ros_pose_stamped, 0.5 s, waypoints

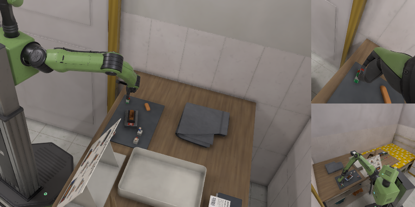R 455 -401 58, -7 13 -99, 92 39 -1, 10, tips 15 28 124, 15 63 126, 7 44 66, -10 42 59. Camera -732 -1205 1312, 66 34 -67, 54 -83 11
pose: {position: {x: 0.4555, y: -0.4010, z: 0.0582}, orientation: {x: -0.551, y: -0.831, z: -0.034, w: 0.065}}
gripper: {position: 0.0099}
thumb: {thumb_x: 0.0152, thumb_y: 0.0285, thumb_z: 0.1244}
index: {index_x: 0.0155, index_y: 0.0630, index_z: 0.1258}
middle: {middle_x: 0.0069, middle_y: 0.0437, middle_z: 0.0663}
ring: {ring_x: -0.0098, ring_y: 0.0422, ring_z: 0.0591}

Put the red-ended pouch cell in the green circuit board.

pose: {position: {x: 0.4562, y: -0.4005, z: 0.0500}, orientation: {x: -0.550, y: -0.832, z: -0.036, w: 0.065}}
gripper: {position: 0.0000}
thumb: {thumb_x: 0.0160, thumb_y: 0.0351, thumb_z: 0.1231}
index: {index_x: 0.0162, index_y: 0.0571, index_z: 0.1244}
middle: {middle_x: 0.0068, middle_y: 0.0436, middle_z: 0.0669}
ring: {ring_x: -0.0098, ring_y: 0.0422, ring_z: 0.0590}
